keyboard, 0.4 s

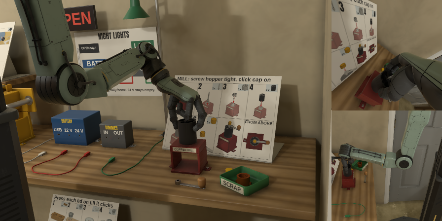R 40 341 1103, 0 100 0, 91 0 -41, 50, tips 19 21 149, 31 90 150, 8 90 150, -13 52 68. Camera 494, -2 25 97, 100 8 0

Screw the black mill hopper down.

> s1 e21 x15
